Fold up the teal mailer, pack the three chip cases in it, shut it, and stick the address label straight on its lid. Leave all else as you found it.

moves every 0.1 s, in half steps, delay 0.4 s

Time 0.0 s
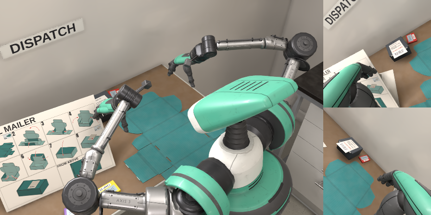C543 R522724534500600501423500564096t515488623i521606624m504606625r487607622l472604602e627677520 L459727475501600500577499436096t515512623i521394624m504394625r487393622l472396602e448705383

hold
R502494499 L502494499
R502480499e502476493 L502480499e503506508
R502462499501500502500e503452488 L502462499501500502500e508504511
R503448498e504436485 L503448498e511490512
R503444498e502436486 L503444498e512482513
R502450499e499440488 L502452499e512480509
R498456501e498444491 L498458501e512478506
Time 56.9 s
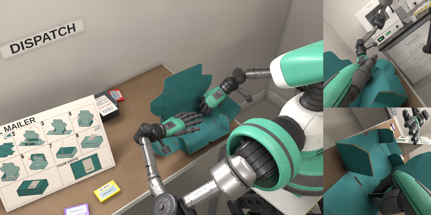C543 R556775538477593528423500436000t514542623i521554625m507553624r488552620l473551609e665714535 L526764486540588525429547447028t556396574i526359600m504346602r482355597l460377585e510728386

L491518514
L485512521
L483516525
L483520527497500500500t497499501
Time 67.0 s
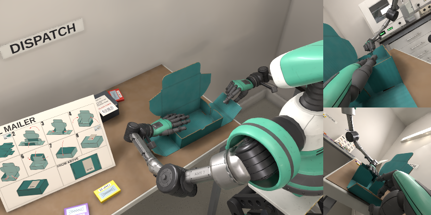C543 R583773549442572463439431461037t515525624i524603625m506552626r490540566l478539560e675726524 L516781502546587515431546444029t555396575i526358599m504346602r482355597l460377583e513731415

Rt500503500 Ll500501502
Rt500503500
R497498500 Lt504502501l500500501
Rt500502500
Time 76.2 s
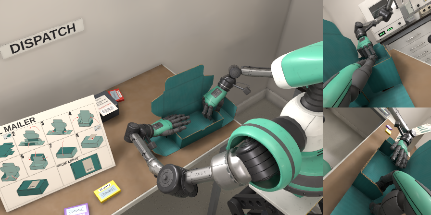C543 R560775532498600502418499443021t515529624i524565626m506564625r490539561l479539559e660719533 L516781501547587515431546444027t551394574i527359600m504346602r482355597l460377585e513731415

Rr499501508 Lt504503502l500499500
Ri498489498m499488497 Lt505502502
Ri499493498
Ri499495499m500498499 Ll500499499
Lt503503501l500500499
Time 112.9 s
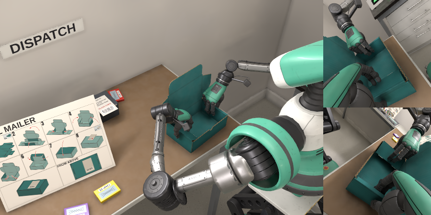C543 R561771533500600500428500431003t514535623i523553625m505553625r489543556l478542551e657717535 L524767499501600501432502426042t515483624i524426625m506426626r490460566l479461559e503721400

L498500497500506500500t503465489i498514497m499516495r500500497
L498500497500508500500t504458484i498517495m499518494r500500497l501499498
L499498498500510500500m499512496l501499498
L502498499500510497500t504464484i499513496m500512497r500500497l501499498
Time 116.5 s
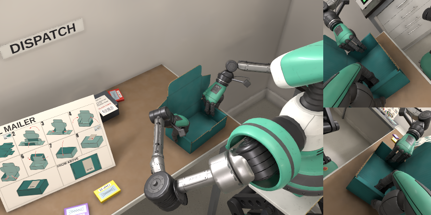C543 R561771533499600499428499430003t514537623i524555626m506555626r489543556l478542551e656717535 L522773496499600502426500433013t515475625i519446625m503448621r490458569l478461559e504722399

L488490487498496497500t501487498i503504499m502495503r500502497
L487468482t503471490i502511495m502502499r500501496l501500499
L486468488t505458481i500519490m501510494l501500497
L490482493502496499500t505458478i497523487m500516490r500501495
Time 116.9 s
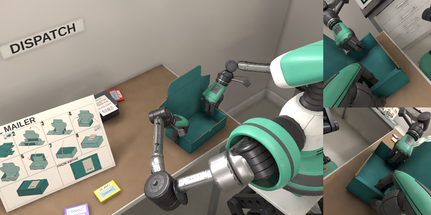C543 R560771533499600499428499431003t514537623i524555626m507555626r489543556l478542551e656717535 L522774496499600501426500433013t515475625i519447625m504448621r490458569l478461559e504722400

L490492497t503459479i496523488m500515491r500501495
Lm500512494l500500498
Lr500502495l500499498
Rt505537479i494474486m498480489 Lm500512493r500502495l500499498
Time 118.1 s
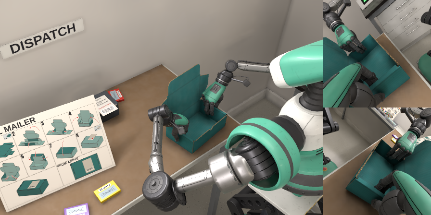C543 R560770533499600499428498430003t514537623i523555625m506555626r489543556l478542551e656717535 L521770494499600499426499433003t517467624i522449625m505450621r489453563l479460553e503721398

L490520497498496497500
Lt504459478i496519490m500510495
hold
hold
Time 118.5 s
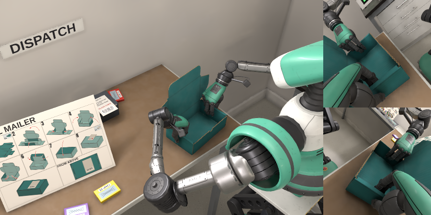C543 R560771532499600499428499430003t513537623i523555625m506555626r489543556l478542551e656717535 L521772494499600501426500433003t517468624i522449625m505450621r489452562l479459551e504722398

L489522495t502463482i496516492m498508496
Lt502467485i497514493m498506497
Lt501470487i497513494m498505497
L490524497t501472488i496511495m500504498
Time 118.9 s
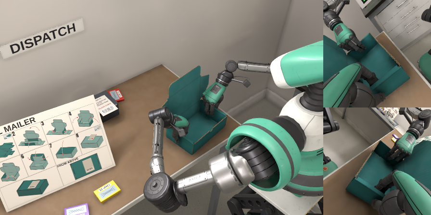C543 R560771532499600499428499430003t513537623i523555625m506555626r489543556l478542551e656717535 L521772494498600500426499432003t518468624i523450625m507450621r490452561l479458551e504722398

Lt500473489
Lt500474490i495510496m500503499r500502499
Lt500475491
Li497510496m500502499
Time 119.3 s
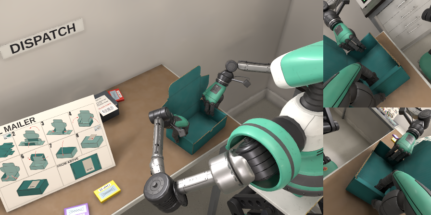C543 R560771532499600499428499430003t513537623i523555625m506555626r489543556l478542551e656717535 L521773494498600501426499432003t518468624i525450625m506450621r490452561l479458551e504722398

Lt500477492i498509496
L489522495t499480493i499507496m500500501
Rm499478487 Lt499482494i499506497m500499501
Lt499484495i499505498
Lm500499500
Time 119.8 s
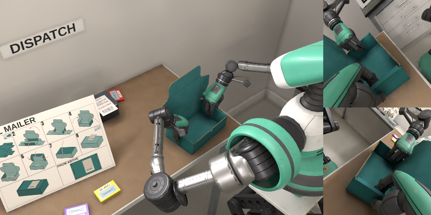C543 R560771532499600499428499430003t513537623i523555625m506555626r489543556l478542551e656717535 L521773494498600500426499432004t518469624i523450625m506450621r489453561l479458551e504722398

Lt499486496i499505498
hold
Rt507536480 Li499504498
L489522495t499487497m500499501
Lt499490498i499503499
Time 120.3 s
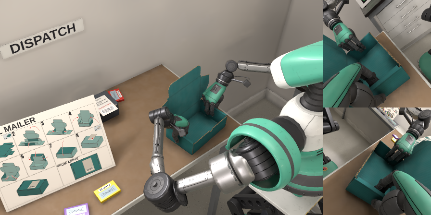C543 R560771532499600499428499430003t514537623i523555625m506555626r489543556l478542551e656717535 L521773494498600500426499432005t518469624i524449625m506448622r489453561l479458551e504722398

Lt500496499i500501500m500499500r500501500
Lt500500499i500499500m500500499r500500501
L489522495t500501500i500499500m500499500
Lt500501500i500498500m500498500
Lt500502500i500497500m500497500
Lt500504499i500493500m500493500r500501501l500501501
Lt498503500i500489501m500492502r500502502
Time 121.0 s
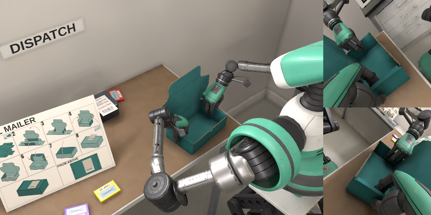C543 R560771532499600499428499430003t514537623i523555625m506555626r489543556l478542551e656717535 L521773494498600500426499432007t518471625i524449625m506447622r490453561l479458551e504722398

Lt498501500m500492503r500505505l500502505
Lt498498500r500505504l500501504
Lt499496500i500498500m500497501r500507508l500501503
Li500499500r500507508l501502503
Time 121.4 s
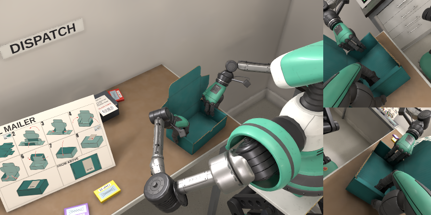C543 R560771532499600499428499430003t514537623i523555625m506555626r489543556l478542551e656717535 L521773495498600501427499432012t518473625i524446625m506445622r490453561l479458551e504722398

L487520492r500506509
L487524492t499497500r500505508l501501503
Lr500504509
L486516491t499496499r500503508
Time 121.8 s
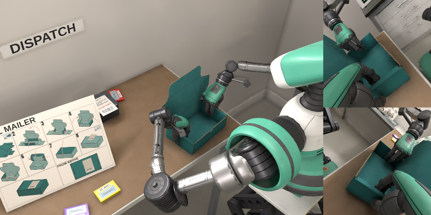C543 R560771532499600499428499430003t514537623i523555625m506555626r489543556l478542551e656717535 L522773495498600501426499432022t516473624i524436626m506436625r490456561l478460555e504722398

L486506491r500503509l500499501
L487500492t499495499l500499501
L488494494r501503505
L488496494r501503504
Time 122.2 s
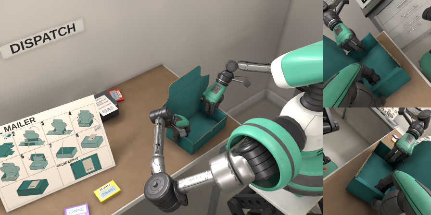C543 R560771532499600499428499430003t514537623i523555625m506555626r489543556l478542551e656717535 L522773495498600502426499432023t515474625i524436626m506436625r490460564l479462558e504722398

hold
L492506496t500499500r501502500
Lr500501499
Rt505528488i496480491m499483491 Lt501502500i500497500m500498500r500501498
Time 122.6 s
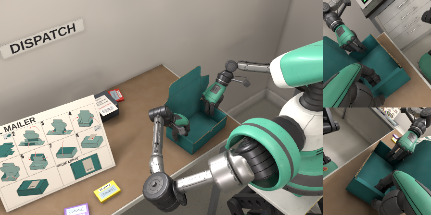C543 R560771533499600499428499430003t514537623i523555625m506555626r489543556l478542551e656717535 L521770494498600500426499432019t514470624i524436626m506436625r490461573l479461559e503721398

Rt502510497i499493498m500494498 Lt501506500i500494500m500494500r500501497
Rt500499500i499500500m500501500 L494506495t501507500i500495500m500495500r500501496
Ri498501500 Lt500505500r500501496
Rt499499499i499502499m500502499 Lr500501497
R504502505t500498499i499502499m500501499 Lr500500498
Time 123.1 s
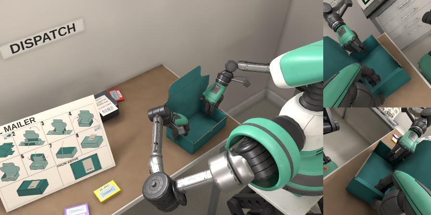C543 R560771533499600499428499430003t514537623i523555625m506555626r489543556l478542551e656717535 L521770494499600500427500432019t514470624i524435626m506435625r490462573l479461560e503721398

Rt500495500i499505499m500506499r500499501l500499501 Lr500499498
Rt500490501i500511499m500511499r500499502l500500503
Rt501490501i500514499m500514499r500498506l500499504 Lr500498499
Ri501510500m500508500r500499504l501498506 Lr500498499
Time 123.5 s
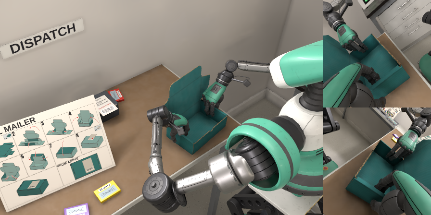C543 R561771533500600500428499430008t514535623i523558626m506558626r489543556l478542551e657717535 L520770494500600500427500432030t515476624i524430626m506430625r490463568l479461559e503721397

Ri501503500m500502500r501498508 Lr500498499
Ri501498501r501499507l501499502
Rm500498500r500499508l501500502 Lr500499500
hold
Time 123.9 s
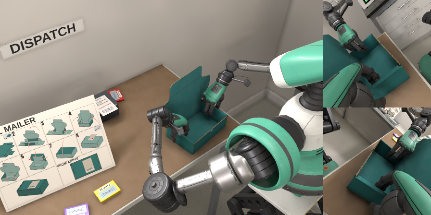C543 R561771534500600500428500431026t514527624i523568625m506569625r490542558l478541553e657717535 L520770494500600500427500431031t515476624i524430626m506430625r490461566l479461559e503721397

R499504498r499501505 Lr500499501
R495504494499492498500l500500501 L506500495500496500500
R490504490499486498500 L511500492500492500500r499500501
R491498492r500501502 L510494493r499500501
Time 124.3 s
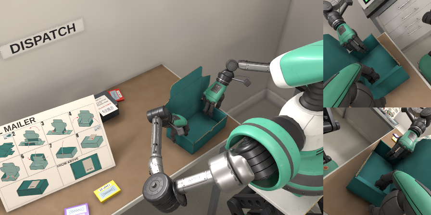C543 R561771534500600500428500431032t515524624i524571625m506571625r491540564l478539557e657717535 L520770494500600500427500431031t515476624i524430626m506430625r490460565l479461559e503721397

R496490495 L503486498
R502474499e500484507 L500470500r500501501
R503456500r500500499 L500456500
R503438500r500500498 L499438498
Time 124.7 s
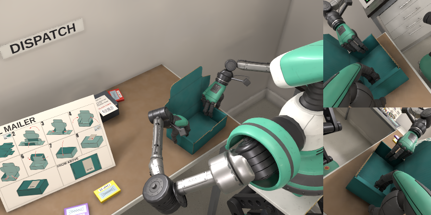C543 R560770533499600500431499427032t515523624i524570626m506570625r490540568l479540559e655717535 L521770493500600500429500429031t515476624i524430626m506430625r490459565l479461560e503721396

R504430499 L496428491500496500500
R516434498500502500500r500500498 L484422462500480500500e482458451
R530448493500506500500 L469426431500464500500e484440407
R536462491499506498500 L452442424499446498500
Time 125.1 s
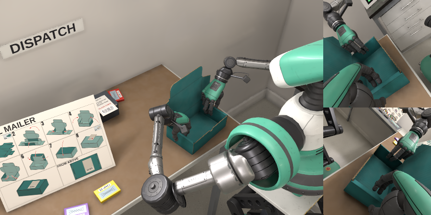C543 R560765533500600500432500426032t515523624i524570626m506570625r490541569l479540559e655715536 L522765492500600500430500429031t515476624i524430626m506430625r490460566l479461560e502719395

R535470494499506498500 L437460434499432498500
R532480499500504500500 L427476454499426498500
R530484503500504500500 L422484475500426500500
R531486505499504498500 L418488496500426500500
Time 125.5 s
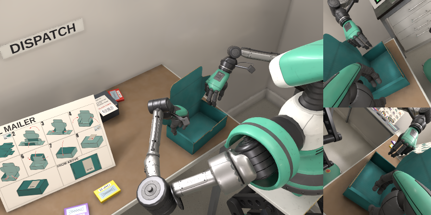C543 R562753533500600500431500427032t515523624i524570626m506570625r490541567l479540559e659710538 L519751487500600500437500422031t515476624i524430626m506430625r490460567l479461560e499711385

R532488506499504498500 L414492511500426500500
R535490507500504500500 L408496533500428500500
R535492507 L406498554500430500500
R534494510500502500500 L410502576500440500500
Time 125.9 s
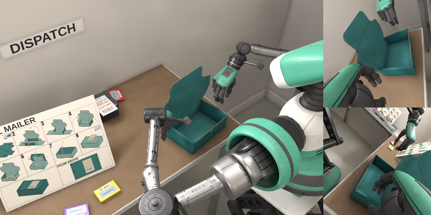C543 R570747532500600500428500430032t515523624i524570626m506570625r490540567l479540559e667707538 L504743474500600500488500401031t515476624i524430626m506430625r490460567l479461560e501697368

R531496512 L415504590500452500500
R529498513500502500500 L422506600498464501500e492534625
R527500510500502500500 L435504597498476501500
R516500505 L463502564500488503500
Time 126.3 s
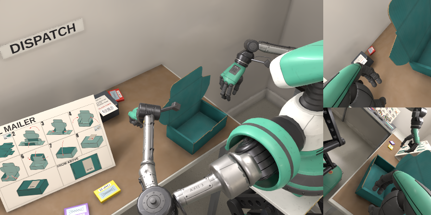C543 R578745533500600500426500432032t515523624i524570626m506570625r490540567l479540559e674704536 L484741480500600500539500408031t515476624i524430626m506430625r490460567l479461560e499702374

L488500524500496503500
L501500502
hold
hold
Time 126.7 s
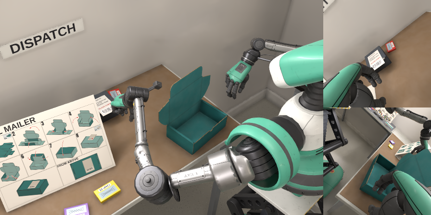C543 R583744535500600501426500433032t515523624i524570626m506570625r490540567l479540559e680701535 L469742497501600500562499422031t515476624i524430626m506430625r490460567l479461560e498710399

hold
R501500502 B503501496
B509505484
L498500501 B518509468
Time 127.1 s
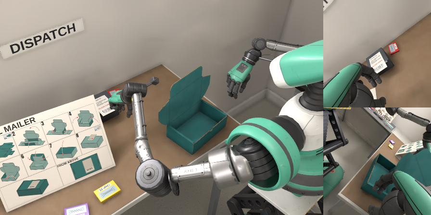C543 R584744535500600500425500433032t515523624i524570626m506570625r490540567l479540559e681701534 L466742502500600500565500424031t515476624i524430626m506430625r490460567l479461560e498710402

B527513454
B533516444
B535517440
B534516441
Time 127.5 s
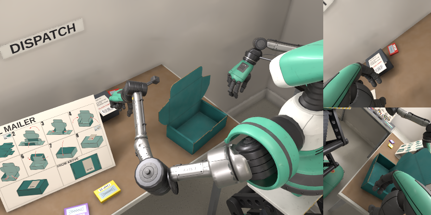C543 R586744536500600501424500435032t515523624i524570626m506570625r490540567l479540559e681701534 L466742505500600500564500423031t515476624i524430626m506430625r490460567l479461560e496710405

B530514448
B523511460
B514507476
hold
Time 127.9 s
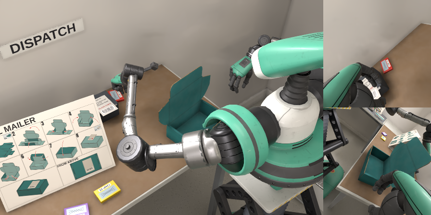C543 R588744546500600500415500447032t515523624i524570626m506570625r490540567l479540559e683701528 L465743533500600500551500414031t515476624i524430626m506430625r490460567l479461560e480710429

hold
B497497507
B492494515
B492495515
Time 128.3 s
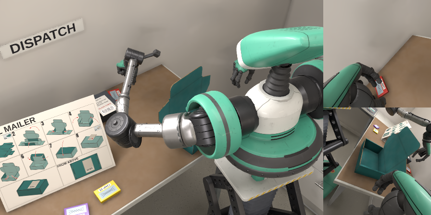C543 R592744552500600500410500457032t515523624i524570626m506570625r490540567l479540559e684701523 L469743555500600499540499409031t515476624i524430626m506430625r490460567l479461560e471710450

hold
hold
hold
hold
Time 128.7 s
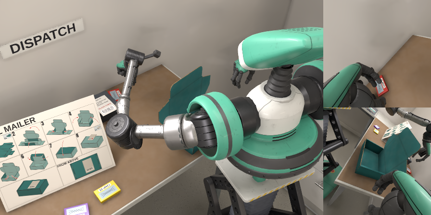C543 R592744552500600500410500456032t515523624i524570626m506570625r490540567l479540559e684701524 L468743552500600500542500409031t515476624i524430626m506430625r490460567l479461560e472710447

hold
hold
hold
hold
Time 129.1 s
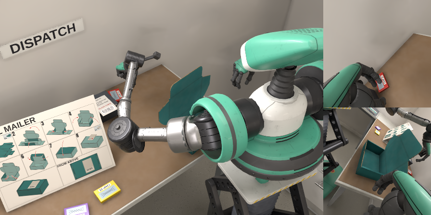C543 R592744551500600500411500455032t515523624i524570626m506570625r490540567l479540559e684701525 L468743550500600500543500410031t515476624i524430626m506430625r490460567l479461560e473710445

hold
hold
hold
hold
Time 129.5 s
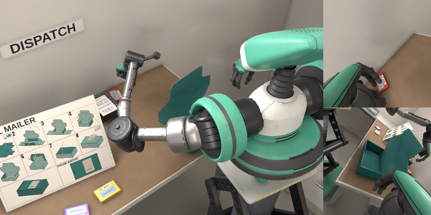C543 R592744551500600500411500455032t515523624i524570626m506570625r490540567l479540559e684701525 L468742550500600500543500410031t515476624i524430626m506430625r490460567l479461560e473710445

hold
hold
hold
B498499503
